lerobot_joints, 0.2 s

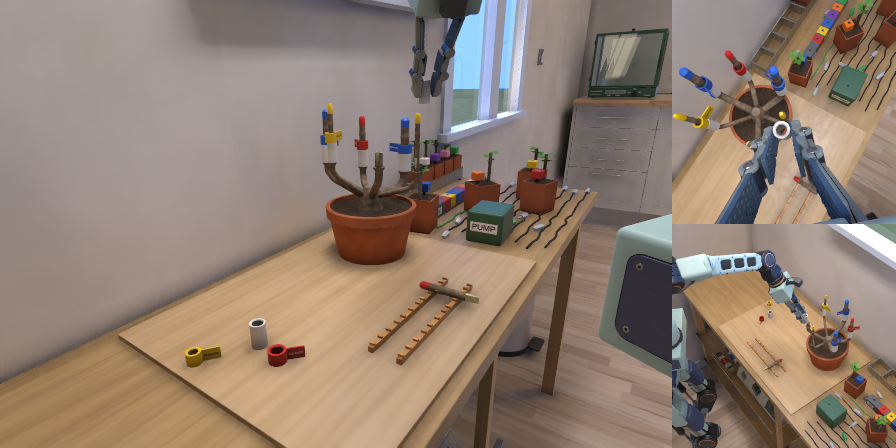R joints 62 36 81 113 111 -52 69, 575 -43 357, 47 -15 -87, -30 -95 0, 19. Torso joints 423. Camera -50 416 376, 86 -38 -33, -42 -91 -4
{"j1.pos": 61.8, "j2.pos": 35.9, "j3.pos": 80.9, "j4.pos": 113.0, "j5.pos": 110.7, "j6.pos": -51.7, "j7.pos": 68.7, "grip.pos": 14, "t1.pos": 423.2}

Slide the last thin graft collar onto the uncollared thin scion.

{"j1.pos": 58.4, "j2.pos": 39.3, "j3.pos": 78.2, "j4.pos": 109.4, "j5.pos": 108.2, "j6.pos": -53.1, "j7.pos": 68.0, "grip.pos": 12, "t1.pos": 424.0}
